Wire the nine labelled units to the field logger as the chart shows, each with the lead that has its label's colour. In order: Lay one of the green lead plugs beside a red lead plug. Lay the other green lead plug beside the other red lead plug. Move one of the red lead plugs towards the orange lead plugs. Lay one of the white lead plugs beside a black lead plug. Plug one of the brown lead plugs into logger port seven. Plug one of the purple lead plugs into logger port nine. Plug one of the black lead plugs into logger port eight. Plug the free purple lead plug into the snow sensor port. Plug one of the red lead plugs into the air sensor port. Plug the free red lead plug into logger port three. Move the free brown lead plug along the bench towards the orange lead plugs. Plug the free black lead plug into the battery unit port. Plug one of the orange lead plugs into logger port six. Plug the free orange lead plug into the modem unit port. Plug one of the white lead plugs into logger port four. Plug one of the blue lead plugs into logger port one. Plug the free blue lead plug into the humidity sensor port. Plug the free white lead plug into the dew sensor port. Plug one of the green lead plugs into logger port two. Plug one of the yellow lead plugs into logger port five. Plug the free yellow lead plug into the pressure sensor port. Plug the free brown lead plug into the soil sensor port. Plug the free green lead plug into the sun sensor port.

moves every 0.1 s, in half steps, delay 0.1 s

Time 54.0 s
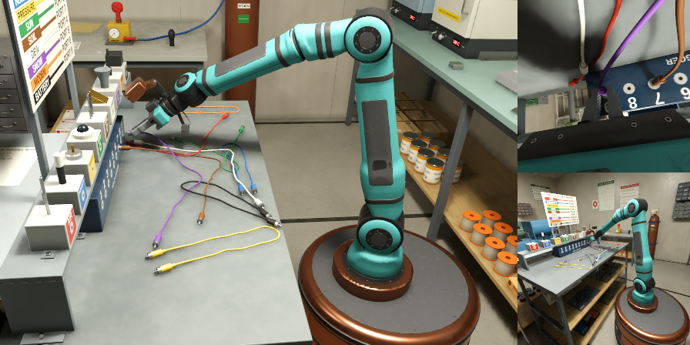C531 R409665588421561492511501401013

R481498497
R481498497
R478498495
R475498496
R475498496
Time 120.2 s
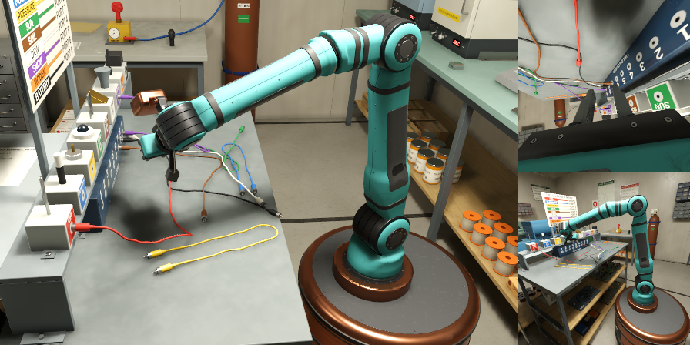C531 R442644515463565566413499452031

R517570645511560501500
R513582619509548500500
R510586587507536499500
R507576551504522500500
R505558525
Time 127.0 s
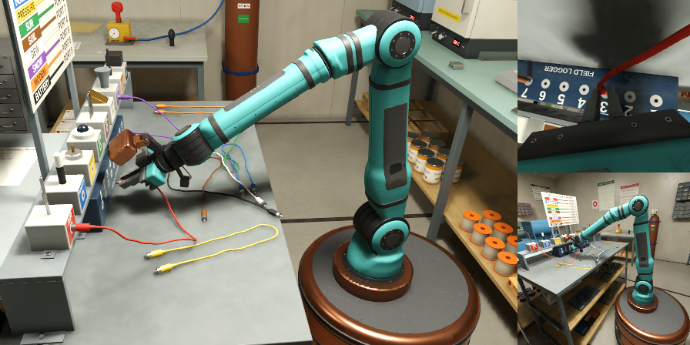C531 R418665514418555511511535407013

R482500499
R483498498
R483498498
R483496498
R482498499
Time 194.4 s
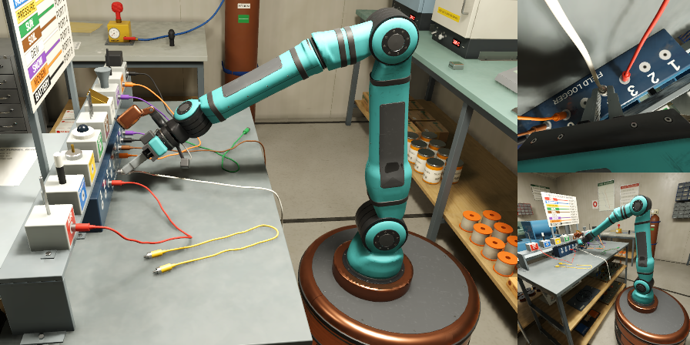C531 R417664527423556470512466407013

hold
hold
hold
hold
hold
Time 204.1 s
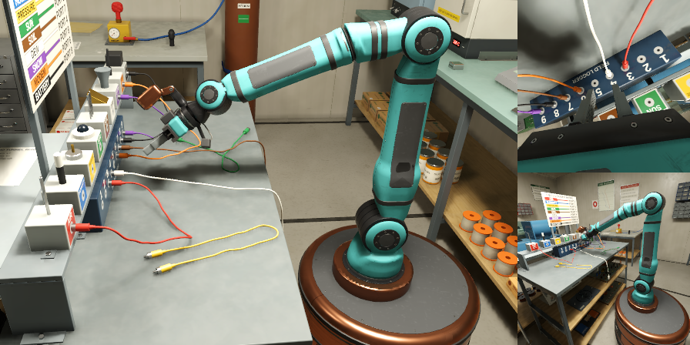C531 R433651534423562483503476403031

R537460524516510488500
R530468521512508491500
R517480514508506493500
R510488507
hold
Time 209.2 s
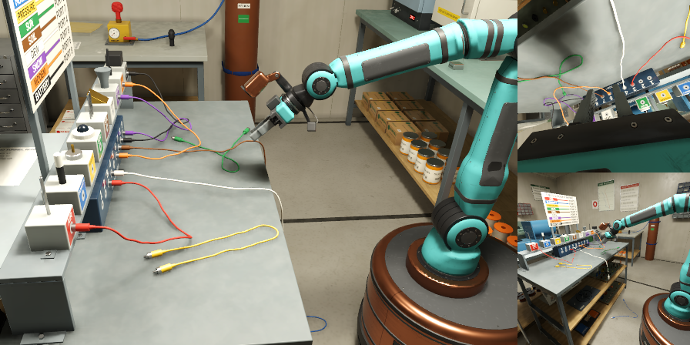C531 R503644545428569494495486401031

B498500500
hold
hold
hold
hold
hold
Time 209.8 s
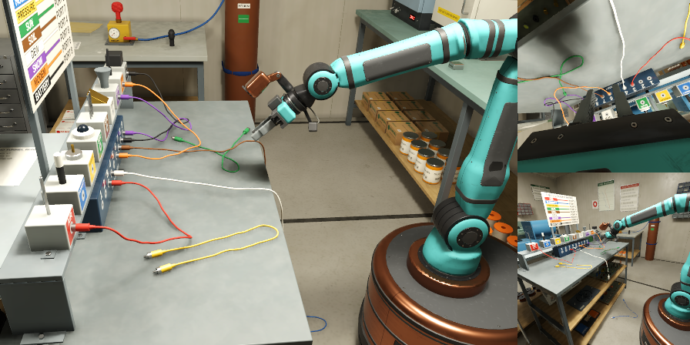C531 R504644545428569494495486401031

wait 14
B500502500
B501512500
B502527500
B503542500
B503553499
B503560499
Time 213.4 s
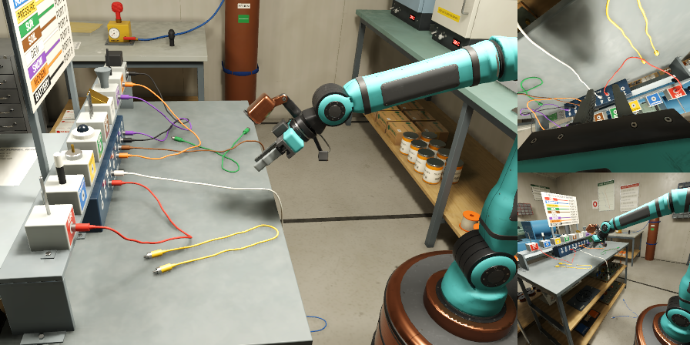C531 R507643505428570495493487401031

R570478610506514489500
R585478630508518486500
R594486642507522483500
R600494647508524481500
R602508648506526480500
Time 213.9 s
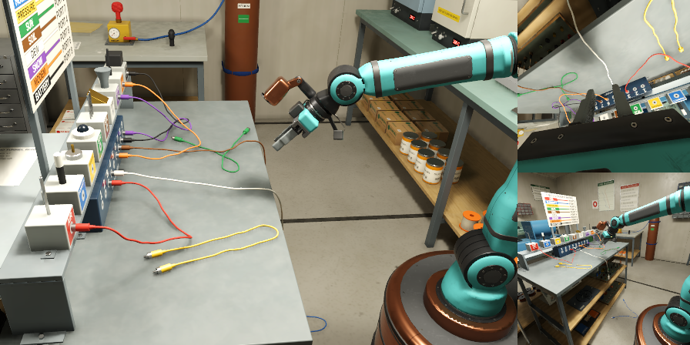C531 R520640528434575505482491402031

R602520648505526478500
R598536648501528478500
R594548646499528477500
R584566643499530477500
R575582640496528478500
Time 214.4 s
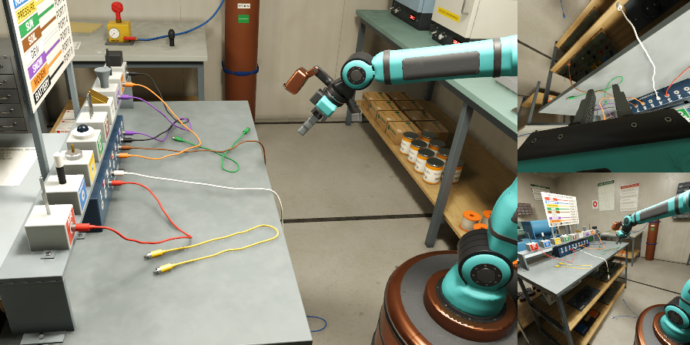C531 R541644559448583517464496407031

R562600633495528479500
R551612629494526481500
R540624619493524483500
R532632610494522486500
R525638602493518487500
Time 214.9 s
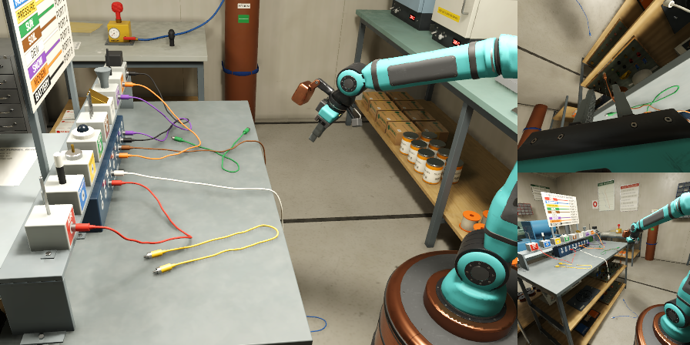C531 R552662585463590522448499415031

R520644593495516488500
R516652584496514491500
R512656575498512492500
R511658565498510495500
R507660558497510496500
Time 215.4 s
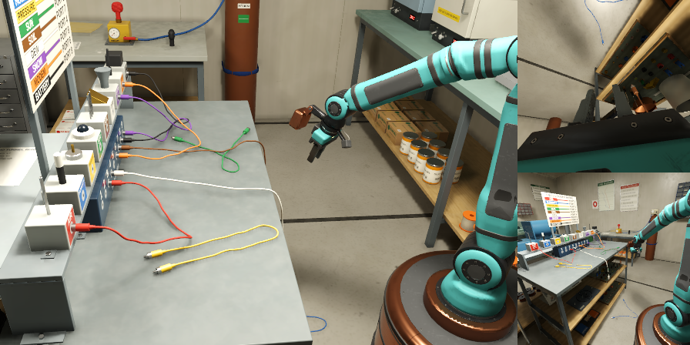C531 R556696607474594521437499423031

R504662548
R502664542500506500500
R498666533502504501500
R496666528504504502500
R492668519505502503500
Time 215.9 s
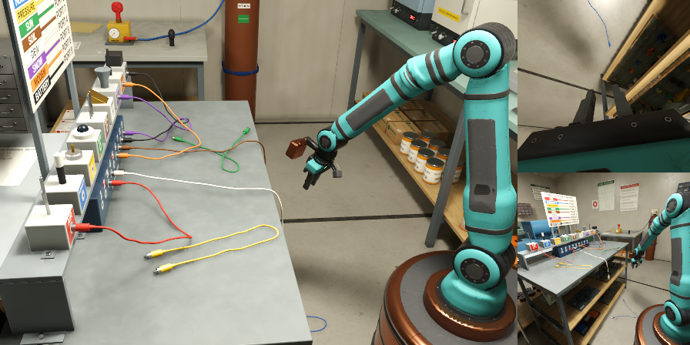C531 R557731618476595521433499426031

R490666515506500506500
R486666509507498508500
R484666505509498509500
R477666501509498512500
R471664498511498513500
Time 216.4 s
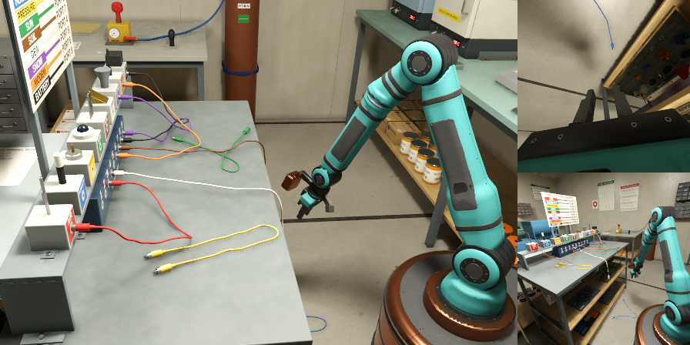C531 R554767621473593525432500426031

R465664497512496516500
R459662496516496517500
R452660497516494520500
R446658498520496522500
R442654503522496523500
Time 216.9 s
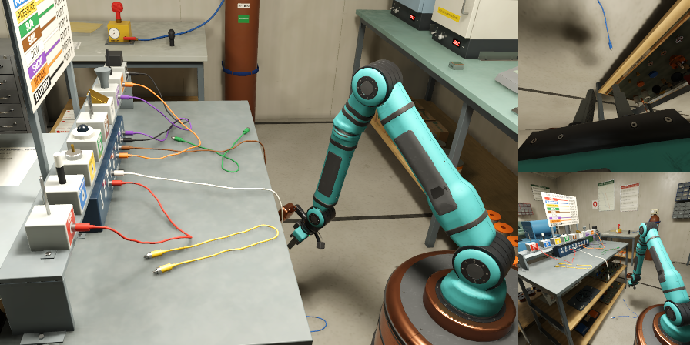C531 R546803621462587532434500425031

R438654505521496525500
R434652508522494526500
R434648512521496525500
R436638513519496524500
R441624516518498521500
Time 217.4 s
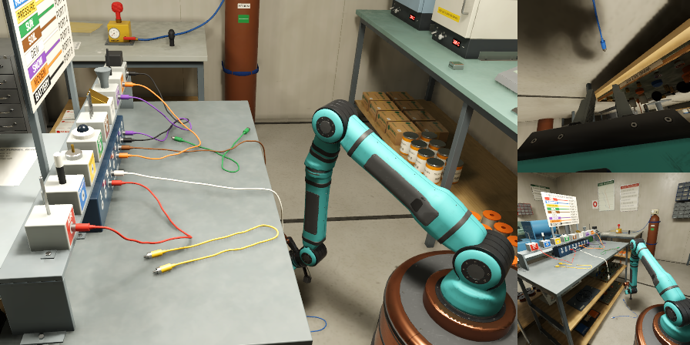C531 R534836622447574543437500423031

R451606519516498517500
R461586518513498514500
R471560516508500511500
R481540510505500507500
R487520507
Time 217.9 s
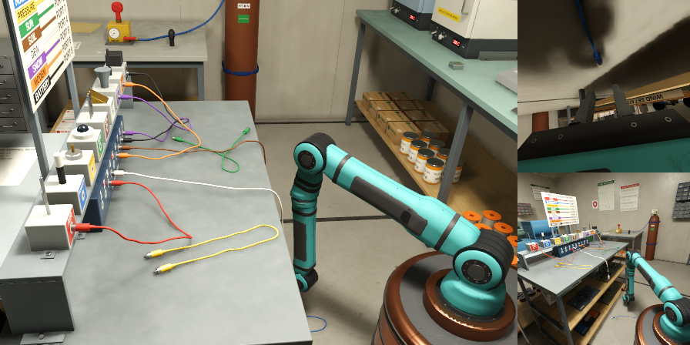C531 R524859625439562549438500422031

hold
R497498501
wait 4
R499496502
hold
hold
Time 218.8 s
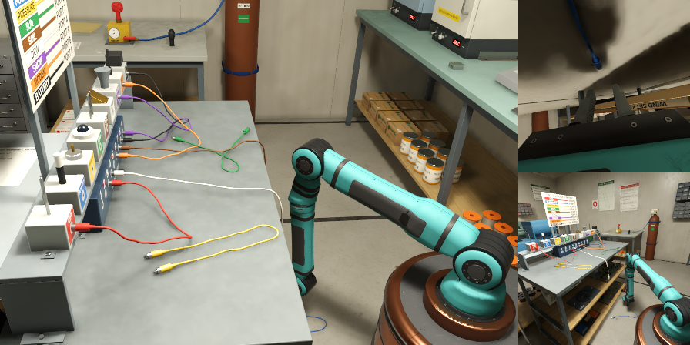C531 R522862626438561550438500422031

hold
R496508503
R494522506502498501500
R493542510
R492554511501496503500
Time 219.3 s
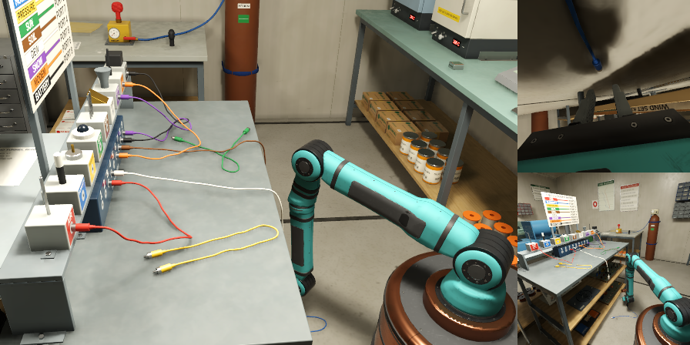C531 R521864627438560550438500422031

R493556510
R494550506
R498536504
R499524502502500501469
R499512502
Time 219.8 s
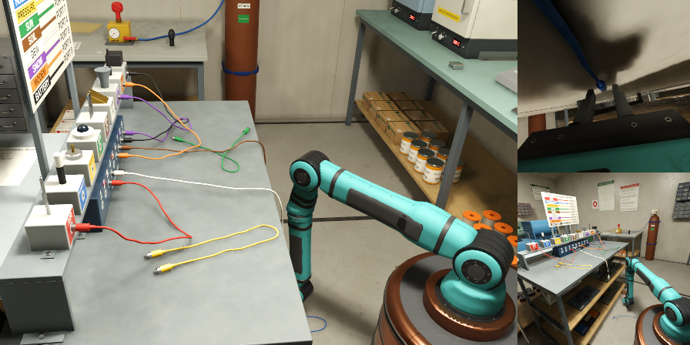C531 R520875628436560549439500421029

R500504500
hold
R500500500
R503486499498500499500
R505466498
R509430500497500496500
R512400502495502493500
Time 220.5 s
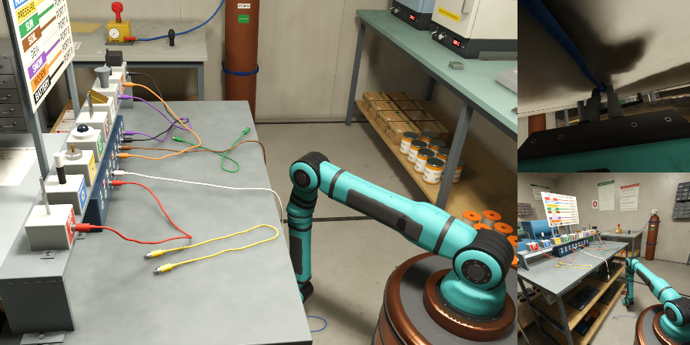C531 R520875628436560549439500421013

R518370505492502489500
R524350506489502487500
R530336507486502483500
R536332506485504481500
R540332501484504480500
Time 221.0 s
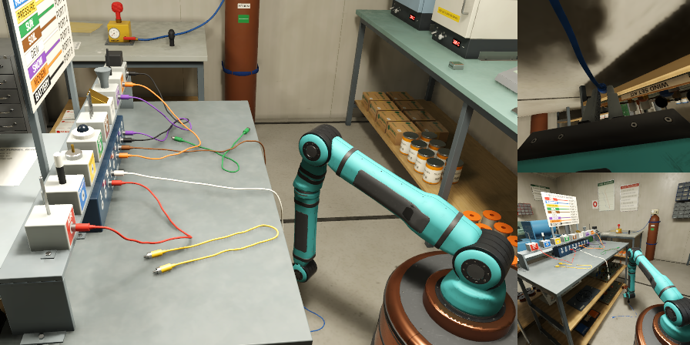C531 R524849629441567546438500421013

R546334500484504480500
R550334495484504480500
R551334493485504481500
R553332490484504483500
R552332487486504483500
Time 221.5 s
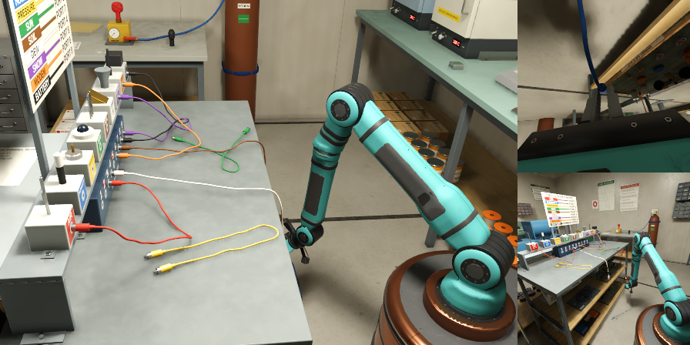C531 R534814629453579539436500423013

R552332487486502483500
R551332486488502484500
R545330488490502485500
R542330486491504488500
R536328488492502489500
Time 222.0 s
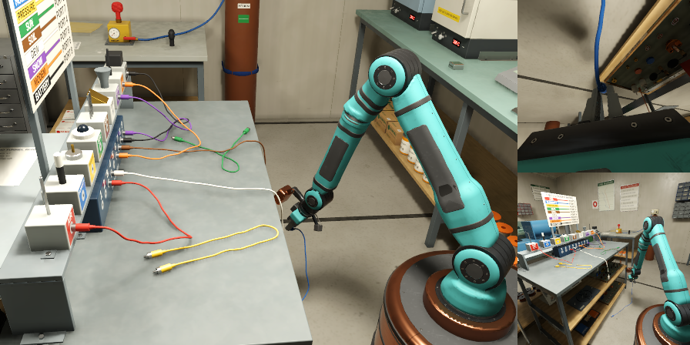C531 R545779627463587532434500425013

R533328486491502491500
R526326485493500492500
R521326482494500494500
R517324482
R512326477497498496500
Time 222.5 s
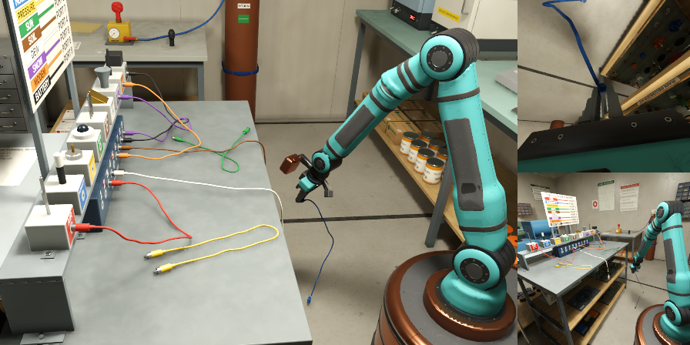C531 R551744624469591528434501425013

R509326475
R504328471498496499500
R500326466499496502500
R498328461501494503500
R496328457501494503500
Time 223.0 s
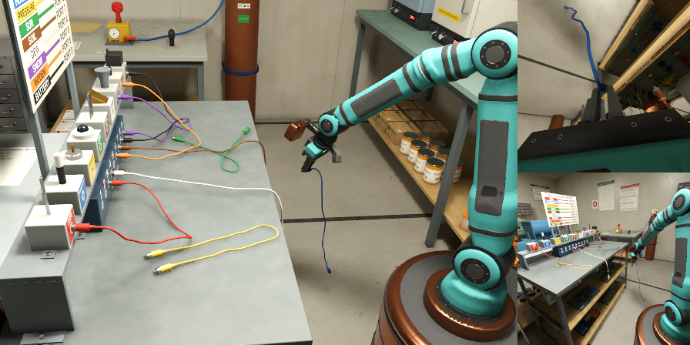C531 R553707618470592526435500424013

R495332454503492504500
R493332451503492504500
R494334444504490505500
R492336439504490505500
R492338434503490506500
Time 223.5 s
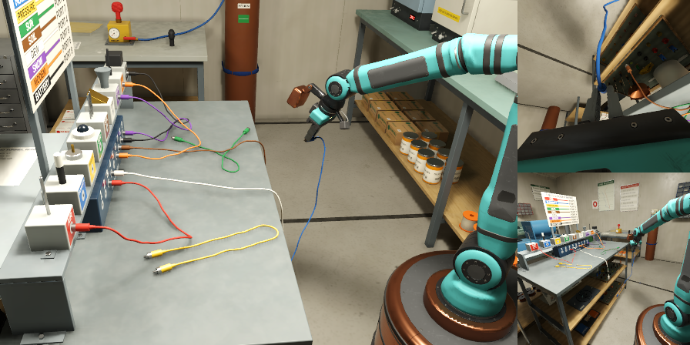C531 R551675610467591526439500421013

R489340428503488506500
R489342424502488508500
R488344416504486509500
R487348411504484509500
R485352406506482510500
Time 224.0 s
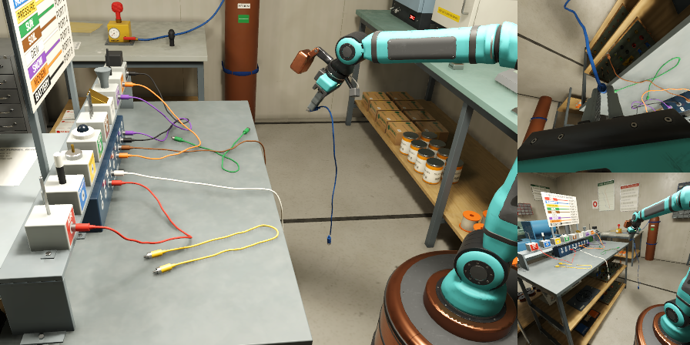C531 R549638593460588526446500416013

R482354402506482510500
R481358397505480512500
R479362391505478512500
R477368383504476514500
R475374378504476514500
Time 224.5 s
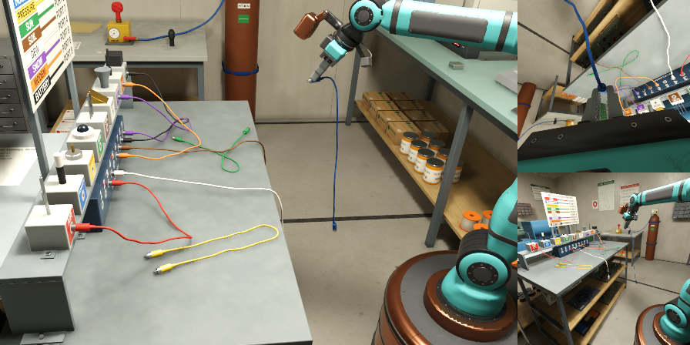C531 R545608573450584524458501409013

R472380371502474513500
R469386368501472514500
R467392362501470514500
R467400359501470514500
R466412364501470514500
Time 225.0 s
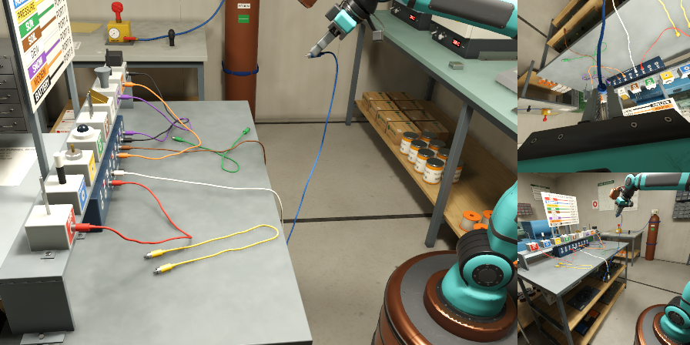C531 R539583546439578516476501403013

R469424372500472513500
R473440390501476512500
R480452407500480509500
R485468431499486506500
R490478451500490504500
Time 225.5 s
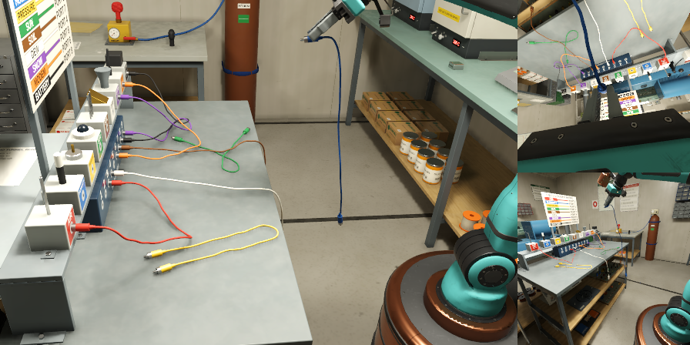C531 R533567520431572505494501400013

R495488472498494504500
hold
hold
hold
R502498501
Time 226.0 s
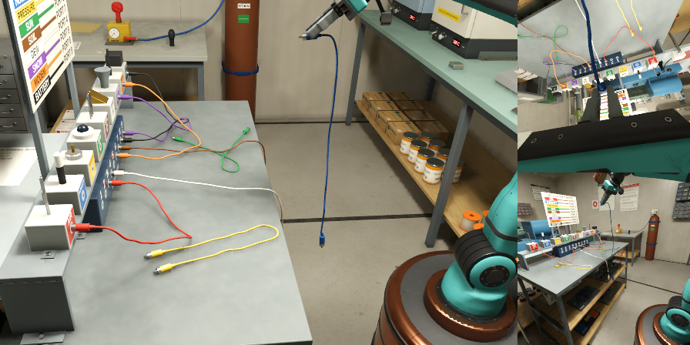C531 R532564513429570501499500400013

hold
R504498502
hold
R504500500
hold
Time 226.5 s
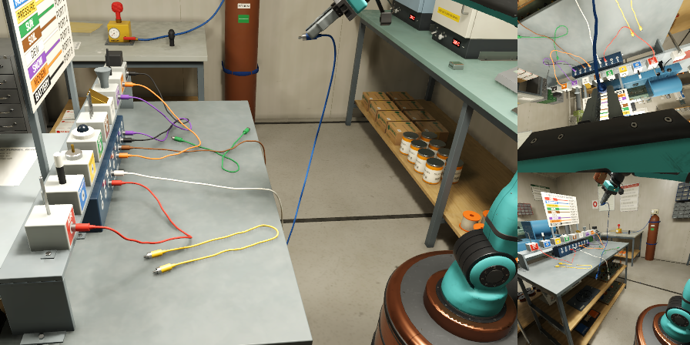C531 R532565513429571501499500400013

hold
hold
hold
hold
hold
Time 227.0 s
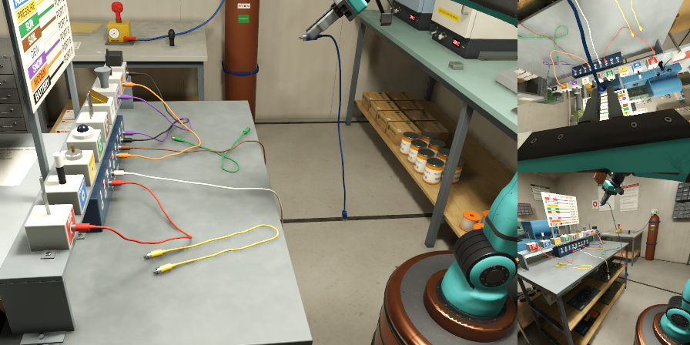C531 R532565513429571501499500400013

hold
hold
hold
hold
hold
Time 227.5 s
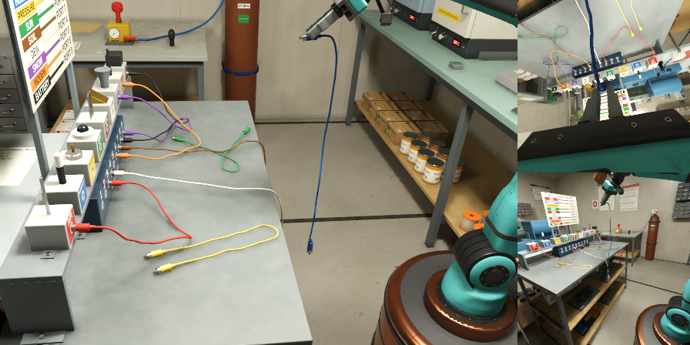C531 R532565513429571501499500400013

hold
hold
hold
hold
hold
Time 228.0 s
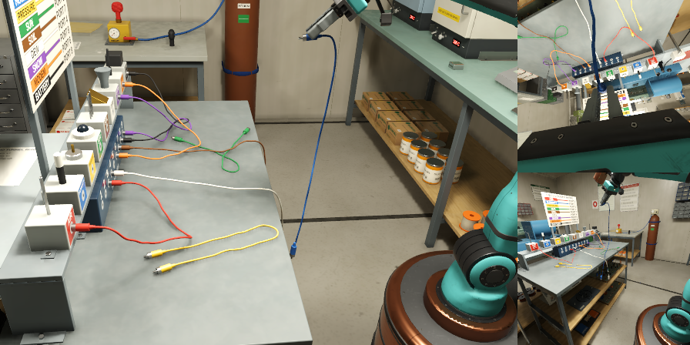C531 R532565513429571501499500400013

hold
hold
hold
hold
hold
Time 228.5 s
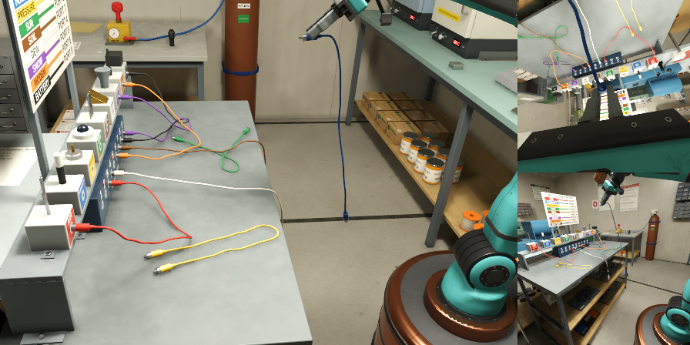C531 R532565513429571501499500400013

hold
hold
hold
hold
hold
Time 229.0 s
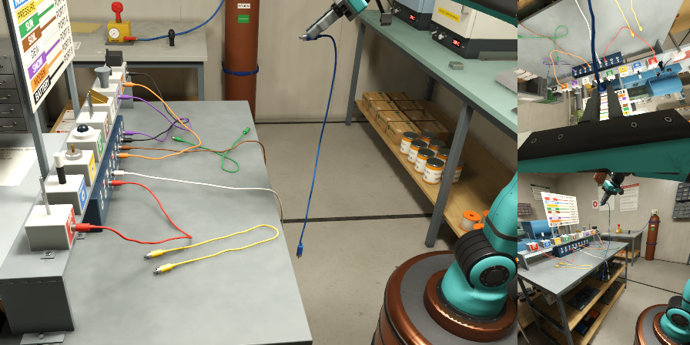C531 R532565513429571501499500400013

hold
hold
hold
hold
hold
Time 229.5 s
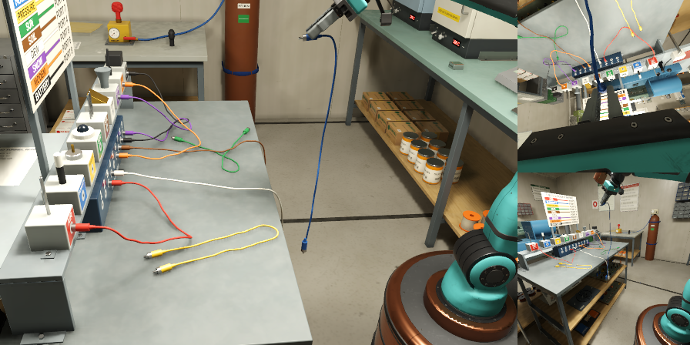C531 R532565513429571501499500400013

hold
hold
hold
hold
hold
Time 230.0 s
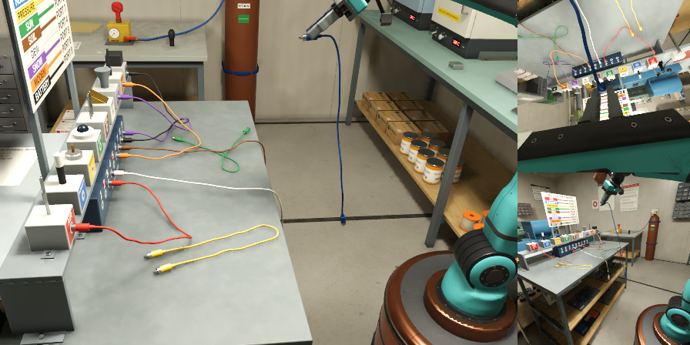C531 R532565513429571501499500400013

hold
hold
hold
hold
hold
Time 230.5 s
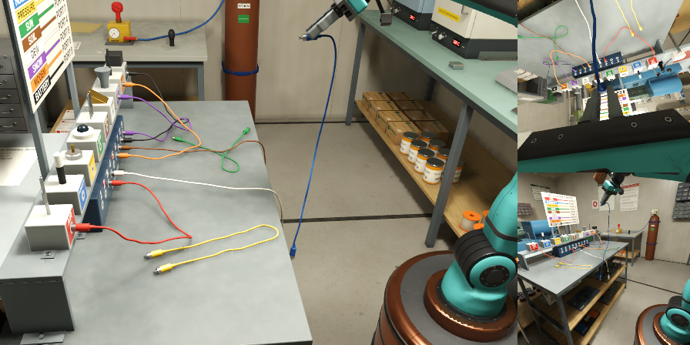C531 R532565513429571501499500400013

hold
hold
hold
hold
hold
